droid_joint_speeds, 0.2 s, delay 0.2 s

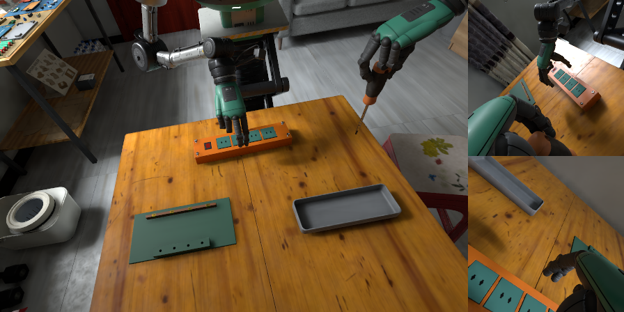R joints 0 24 -37 134 -11 -83 42, 360 -77 755, 1 1 -100, 100 4 1, 84, tips 15 -3 124, 23 96 125, 6 96 125, -10 40 66, -21 39 59. L joints 120 71 -116 106 132 -65 -75, 439 223 929, 4 -4 -100, 12 99 -3, 24, tips 14 -27 124, 23 -65 125, 6 -67 126, -10 -43 56, -21 -38 54. Torso joints 218. Base. Camera 856 -111 1237, -64 1 -77, 13 99 -10

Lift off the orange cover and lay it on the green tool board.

[-0.02, 0.02, 0.01, 0.02, 0.01, 0.01, 0.00, 0.12, 0.000, 0.000, 0.000, 0.000, 0.000, 0.000, 0.000, 0.000, 0.000, 0.000, 0.000, 0.000, 0.000, 0.000, 0.000, 0.01, 0.00, 0.00, 0.03, -0.01, 0.01, 0.02, 0.90, 0.000, 0.000, 0.000, 0.000, 0.000, 0.000, 0.000, 0.000, 0.000, 0.000, 0.000, 0.000, 0.000, 0.000, 0.000, 0.000, 0.001, 0.002, 0.00]
